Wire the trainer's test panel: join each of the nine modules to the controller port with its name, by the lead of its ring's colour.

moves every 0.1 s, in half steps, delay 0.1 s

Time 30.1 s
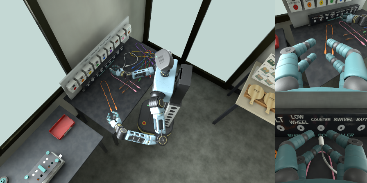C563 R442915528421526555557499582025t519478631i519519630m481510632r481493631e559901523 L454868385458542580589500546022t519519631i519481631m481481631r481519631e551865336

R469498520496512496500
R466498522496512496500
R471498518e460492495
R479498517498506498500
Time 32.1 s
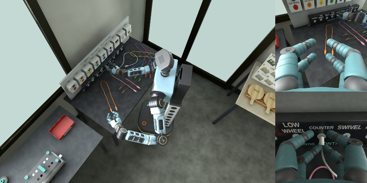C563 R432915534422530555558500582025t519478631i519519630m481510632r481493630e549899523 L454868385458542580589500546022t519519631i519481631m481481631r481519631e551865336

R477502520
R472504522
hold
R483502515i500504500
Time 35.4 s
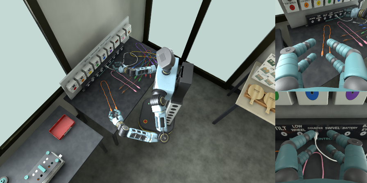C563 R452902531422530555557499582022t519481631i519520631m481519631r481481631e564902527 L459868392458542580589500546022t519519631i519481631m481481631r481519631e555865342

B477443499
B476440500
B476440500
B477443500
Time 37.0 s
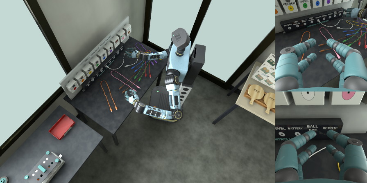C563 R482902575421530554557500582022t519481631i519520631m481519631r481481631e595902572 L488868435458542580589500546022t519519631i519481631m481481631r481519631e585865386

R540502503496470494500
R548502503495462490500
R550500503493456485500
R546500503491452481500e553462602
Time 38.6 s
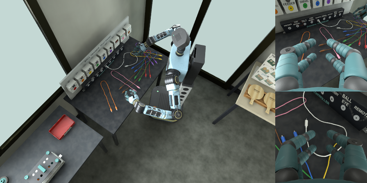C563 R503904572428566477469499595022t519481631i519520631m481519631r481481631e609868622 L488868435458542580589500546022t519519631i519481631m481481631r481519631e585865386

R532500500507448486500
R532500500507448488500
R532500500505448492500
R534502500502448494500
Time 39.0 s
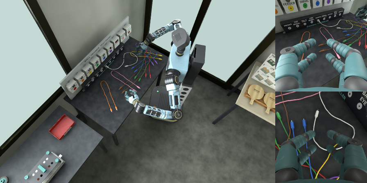C563 R508905572442572462445499583022t519481631i519520631m481519631r481481631e608856627 L488868435458542580589500546022t519519631i519481631m481481631r481519631e585865386

R536500498500446498500
R536500498498446500500
R538500499496446504500
R538500499494446506500
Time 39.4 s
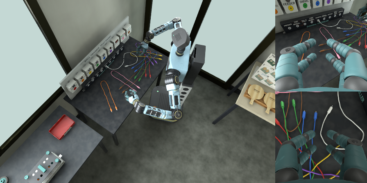C563 R514905571456573448424500565022t519481631i519520631m481519631r481481631e608851629 L488868435458542580589500546022t519519631i519481631m481481631r481519631e585865386

R538500499489448507500
R538500501487448507500
R538500501483450507500
R536500500481450507500
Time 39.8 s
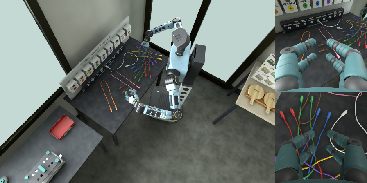C563 R520905571470569434409500541022t519481631i519520631m481519631r481481631e608851629 L488868435458542580589500546022t519519631i519481631m481481631r481519631e585865386

R538502501480450507500
R536502500478450506500
R536502502476452504500
R536504502476452502500
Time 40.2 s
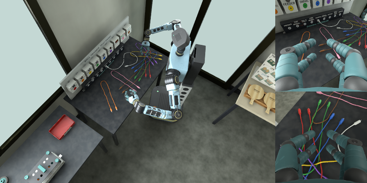C563 R525905571487561422401500517022t519481631i519520631m481519631r481481631e607857627 L488868435458542580589500546022t519519631i519481631m481481631r481519631e585865386

R536504502474452500500
R536506500474452498500
R536506500476452498500
R536508498476452496500
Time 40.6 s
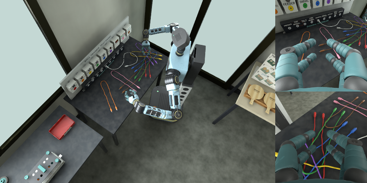C563 R531906571507549413400500491022t519481631i519520631m481519631r481481631e603865624 L488868435458542580589500546022t519519631i519481631m481481631r481519631e585865386

R538510497478452495500
R538514495478452493500
R539520493480452493500
R537524488484452493500e450528475
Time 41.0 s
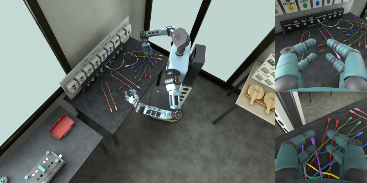C563 R537907571531538413406500467022t519481631i519520631m481519631r481481631e597871620 L488868435458542580589500546022t519519631i519481631m481481631r481519631e585865386

R533532484488458495500e453516481
R527534482494466496500e459508487
R517528485496478498500e470502492
Re482500495
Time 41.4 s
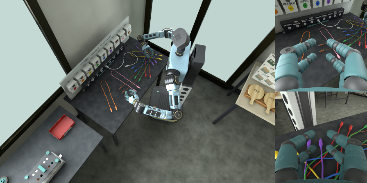C563 R543912568550531419415500447022t519481631i519520631m481519631r481481631e589875616 L488868435458542580589500546022t519519631i519481631m481481631r481519631e585865386

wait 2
R504500500
hold
R504502498i500499500m500499500
R507510490506500502500t500506498i500490497m500490497r500509497
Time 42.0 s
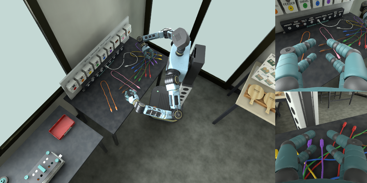C563 R543913568553531421417500445022t519481631i519520631m481519631r481481631e587875616 L488868435458542580589500546022t519519631i519481631m481481631r481519631e585865386

R511522481510500507500t500503500i500497500m500498500r500502500
R516530473513500509500t500508498i500487496m500488496r500512496
R518536471515500511500t500498501i500501501m500501501r500498501
R518536473t500498501i500503501m500503501
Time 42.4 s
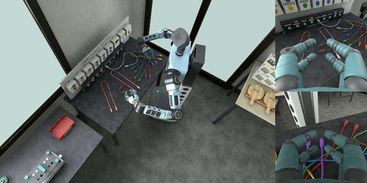C563 R544916565552535422417500444012t519485630i519513630m481514630r481486630e589875616 L488868435458542580589500546022t519519631i519481631m481481631r481519631e585865386

R515534479508500505500
R511530485i500504501
R509524491
R506516494
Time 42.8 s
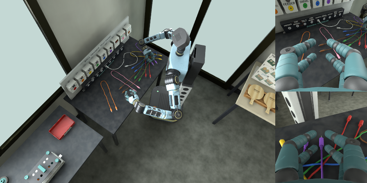C563 R547922562551540424417500444016t519483631i519516631m481516631r481484631e590876616 L488868435458542580589500546022t519519631i519481631m481481631r481519631e585865386

hold
R502504498
hold
hold
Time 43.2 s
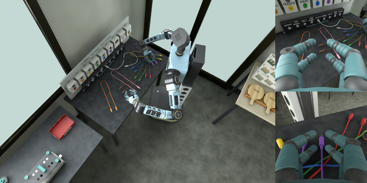C563 R547924561551540424417500444017t519483631i519516631m481516631r481484631e590876615 L488868435458542580589500546022t519519631i519481631m481481631r481519631e585865386

hold
hold
hold
hold
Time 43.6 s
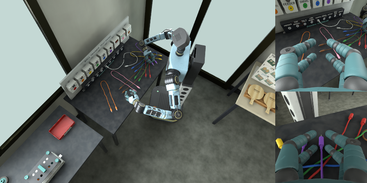C563 R547924561551540424417500444017t519483631i519516631m481516631r481484631e590877615 L488868435458542580589500546022t519519631i519481631m481481631r481519631e585865386

R502498498
hold
hold
hold
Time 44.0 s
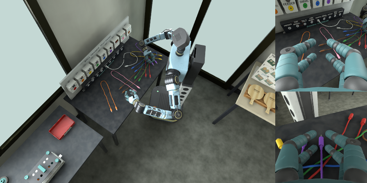C563 R547924561551541424417500444017t519483631i519516631m481516631r481484631e590877615 L488868435458542580589500546022t519519631i519481631m481481631r481519631e585865386

R500500500
Rt500505500i500495500m500495500r500504500
hold
Rt500505500i500495500
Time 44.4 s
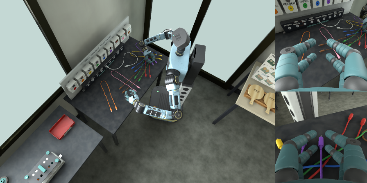C563 R547924561551540424417500444015t519484631i519516631m481516631r481484631e590877615 L488868435458542580589500546022t519519631i519481631m481481631r481519631e585865386

Rt500505500i500495500m500495500r500504500
Rt500505500i500495500m500495500r500504500
Rt500505500i500495500m500495500r500504500
Rt500505500i500495500m500499500r500499500
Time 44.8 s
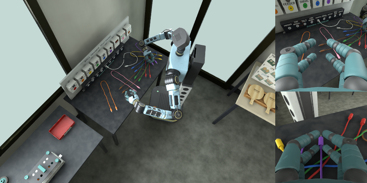C563 R547924561551540424417500444002t519491631i519510631m481510631r481489631e590877615 L488868435458542580589500546022t519519631i519481631m481481631r481519631e585865386

Rt500505500i500495500r500499500
Rt500506500i500494500
Rt500506499i500493499
Rt500506497i500491496m500493497r500507498
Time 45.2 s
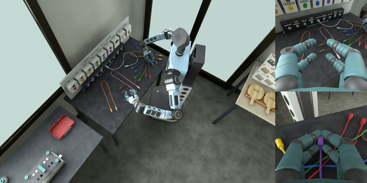C563 R547924561551541424417500444000t519495632i519507633m481509631r481488631e590877615 L488868435458542580589500546022t519519631i519481631m481481631r481519631e585865386

Rt500513493i500480489m500481491r500518492
Rt500521487i500469479m500471483r500529484
Rt500524485i500464474m500467478r500533479
Rt500524485
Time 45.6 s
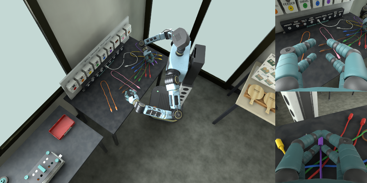C563 R547924561551541424417500444000t519496632i519506632m481507631r481490631e590877615 L488868435458542580589500546022t519519631i519481631m481481631r481519631e585865386

hold
Rm500468478
R502498500
R502488500
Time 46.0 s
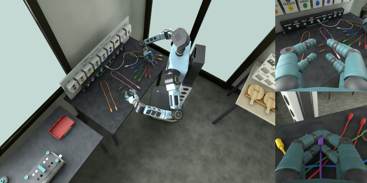C563 R547924561551540424417500444000t519497631i519506632m481506630r481490631e590877615 L488868435458542580589500546022t519519631i519481631m481481631r481519631e585865386

R502478500
R502464500
R502456500
R502464500
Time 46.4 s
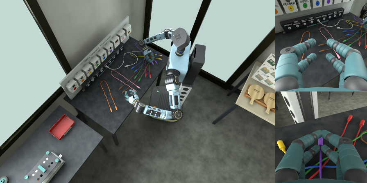C563 R547921561551541424417500444000t519497631i519506632m481506630r481490631e591876616 L488868435458542580589500546022t519519631i519481631m481481631r481519631e585865386

hold
hold
hold
hold
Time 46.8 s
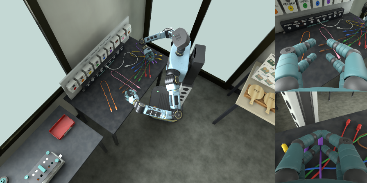C563 R547917561551541424417500444000t519497631i519506632m481506630r481490631e591874617 L488868435458542580589500546022t519519631i519481631m481481631r481519631e585865386

hold
hold
hold
R494478502500502502500
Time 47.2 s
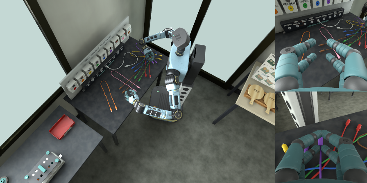C563 R547917561551541424417500444000t519497631i519506632m481506630r481490631e591874617 L488868435458542580589500546022t519519631i519481631m481481631r481519631e585865386

R484460501502508502500
R468454502504520502500
R454460503506532502500
R448472502508540505500
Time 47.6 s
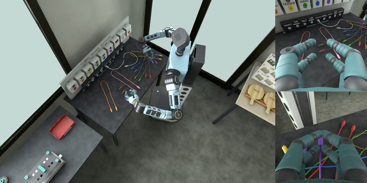C563 R544912561546542422414500449000t519497631i519506632m481506630r481490631e591873618 L488868435458542580589500546022t519519631i519481631m481481631r481519631e585865386

R446482502512546507500
R450488501516548507500
R452492501518548507500
R456494499520548505500
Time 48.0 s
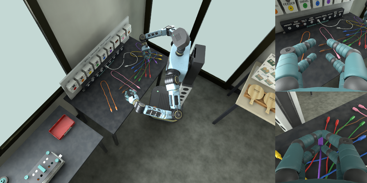C563 R535909561526549416404500470000t519497631i519506632m481506630r481491631e594870620 L488868435458542580589500546022t519519631i519481631m481481631r481519631e585865386

R458496499520548503500
R460496499522548503500
R460496499522548501500
R462498497522548501500
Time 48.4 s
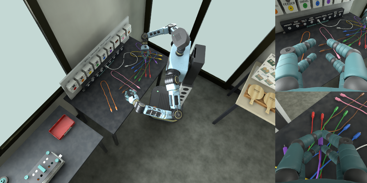C563 R527909561504558419400500495000t519497631i519506632m481506630r481491631e598866623 L488868435458542580589500546022t519519631i519481631m481481631r481519631e585865386

R462498497522548499500
R462498497522548497500
R460496499520548497500
R460496499518548497500
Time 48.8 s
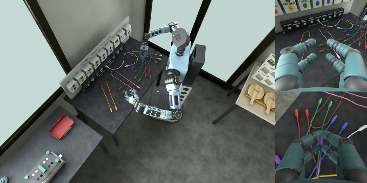C563 R521909560485568428402501521000t519497631i519506632m481506630r481491631e601862625 L488868435458542580589500546022t519519631i519481631m481481631r481519631e585865386

R460496499514548497500
R460498499512550495500
R460498499510550495500
R460498501508552497500
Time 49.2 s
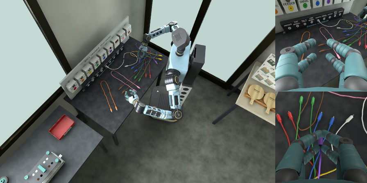C563 R514909561470574440411500545000t519497631i519506632m481506630r481491631e600861625 L488868435458542580589500546022t519519631i519481631m481481631r481519631e585865386

R462496501504552498500e488506497
R462496503502552500500
R462496503500552502500
R462496503498552504500
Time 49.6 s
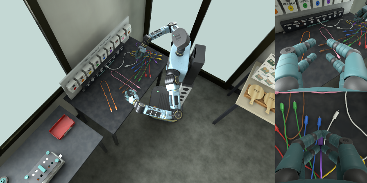C563 R507909561456576452426500567000t519497631i519506632m481506630r481491631e598862625 L488868435458542580589500546022t519519631i519481631m481481631r481519631e585865386

R464498504496552506500
R464498504493552510500
R466498506491552513500
R466496506491550515500r500532479
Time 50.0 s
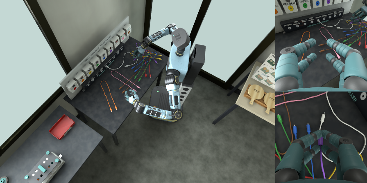C563 R501909562443574464447500585000t519497631i519506632m481506630r481491631e597866623 L488868435458542580589500546022t519519631i519481631m481481631r481519631e585865386

R468496504491550517500
R468496504493548520500
R470498504494548524500
R470498506494546526500
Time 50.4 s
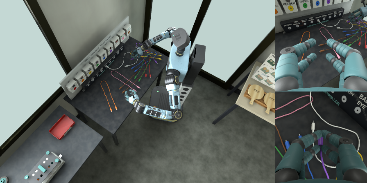C563 R495908563429567478470500595000t519497631i519506632m481506630r481491631e598874618 L488868435458542580589500546022t519519631i519481631m481481631r481519631e585865386

R470500506496546526500e510568437
R470500506498546526500e507568428
R470502506500546528500e505568420
R470504506500546528500e502568412
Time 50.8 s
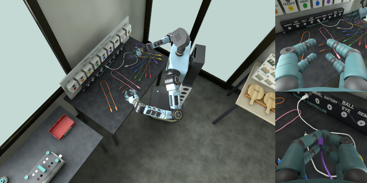C563 R490908564417556495494500600000t519497631i519506632m481506630r481491631e599884610 L488868435458542580589500546022t519519631i519481631m481481631r481519631e585865386

R470506506502546528500e498564406
R468506506504546526500e493558401
R465510508506546526500e487552399
R463512508506546524500e477544398
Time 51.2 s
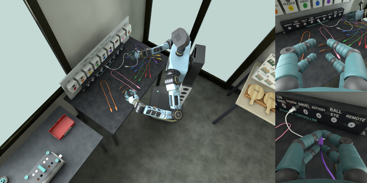C563 R484909566411544516518500598000t519497631i519506632m481506630r481491631e599894596 L488868435458542580589500546022t519519631i519481631m481481631r481519631e585865386

R461516509508546525500e469536402
R459518511509546521500e456526407
R459522515509544519500e448516416
R459524517507540515500
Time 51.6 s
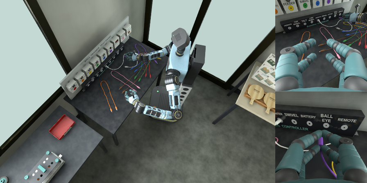C563 R478911568414532539541500591000t519497631i519506632m481506630r481491631e595900582 L488868435458542580589500546022t519519631i519481631m481481631r481519631e585865386

R463526520505532510500
R473520516
R485512509502512502500
hold
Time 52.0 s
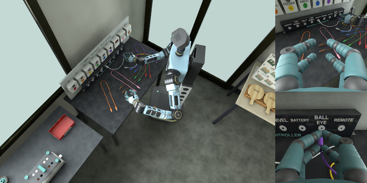C563 R472914571420526554556500583000t519497631i519506632m481506630r481491631e587901572 L488868435458542580589500546022t519519631i519481631m481481631r481519631e585865386

R500500502500502500500
hold
hold
hold
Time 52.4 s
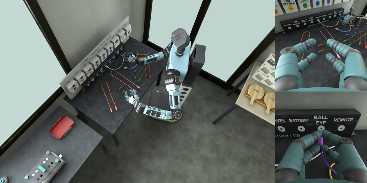C563 R472915571420525555557500582000t519497631i519506632m481506630r481491631e586900571 L488868435458542580589500546022t519519631i519481631m481481631r481519631e585865386

hold
R502500502
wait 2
Rt500521487i500468477
Rt500493498i500505499m500479488r500521489
Rt500492498
Rt500490499i500506499
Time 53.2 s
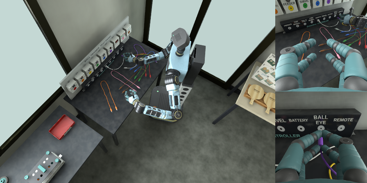C563 R472915571420525555557500582000t519496631i519506632m481507631r481490631e586900571 L488868435458542580589500546022t519519631i519481631m481481631r481519631e585865386

Rt500486501i500505499
Rt500488502i500506499
Ri500507500m500485493r500516492
hold
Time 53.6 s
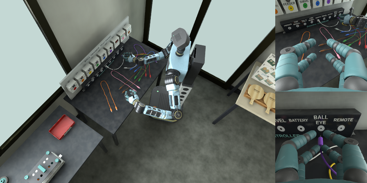C563 R472915571420525555557500582015t519481631i519513630m481507631r481490631e586900571 L488868435458542580589500546022t519519631i519481631m481481631r481519631e585865386

hold
hold
R491500509500502502500
R483500517502504502500
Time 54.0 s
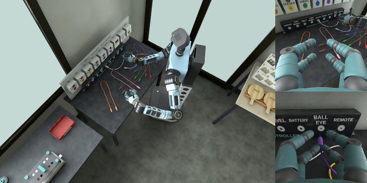C563 R472915571420525555557500582024t519478631i519518631m481507631r481490631e586900571 L488868435458542580589500546022t519519631i519481631m481481631r481519631e585865386

R474500522502506504500
R470500524502508504500
R475500520
R479500517
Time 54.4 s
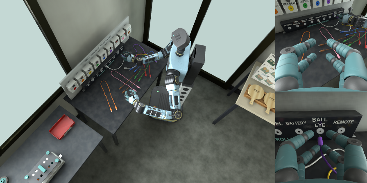C563 R469915574421524557559500581024t519478631i519518631m481507631r481490631e583900571 L488868435458542580589500546022t519519631i519481631m481481631r481519631e585865386

R485500513
R489500511
R491498509
R491498509
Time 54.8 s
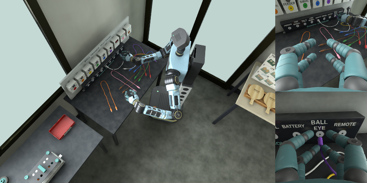C563 R466915576422523559560500580024t519478631i519518631m481507631r481490631e580899570 L488868435458542580589500546022t519519631i519481631m481481631r481519631e585865386

R493500508
R493500508
hold
hold
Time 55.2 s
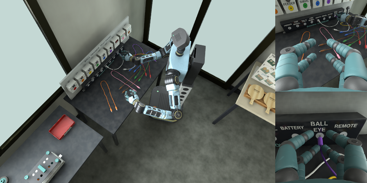C563 R464915577422523558560500580024t519478631i519518631m481507631r481490631e579898571 L488868435458542580589500546022t519519631i519481631m481481631r481519631e585865386

hold
hold
R494498506500494500500
R489498509500490500500
